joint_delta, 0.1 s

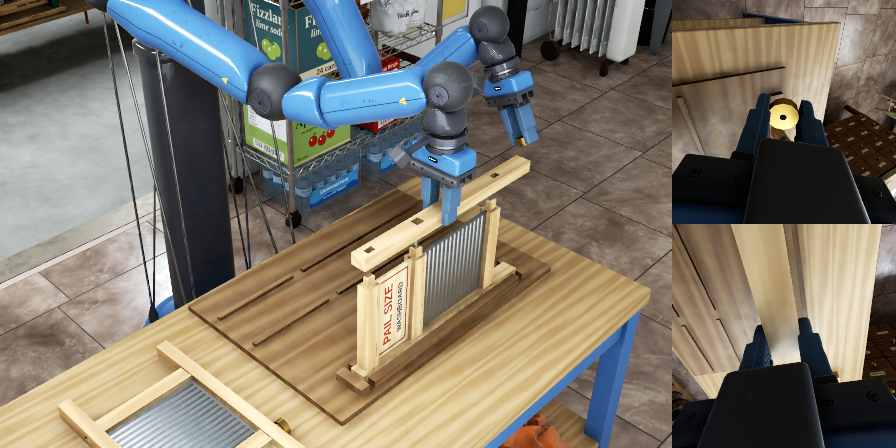R joints -22 62 49 0 -111 -74, 680 25 265, 0 0 -100, 100 9 0, 30. L joints 20 21 117 7 -110 70, 566 365 236, 47 4 -88, 88 -9 47, 29. Torso joints 645. Base. Camera 1513 -850 1055, -65 51 -56, 63 78 -1

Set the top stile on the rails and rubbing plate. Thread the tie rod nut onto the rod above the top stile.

R500497495501509500490 L500500501500500500490 B500500500
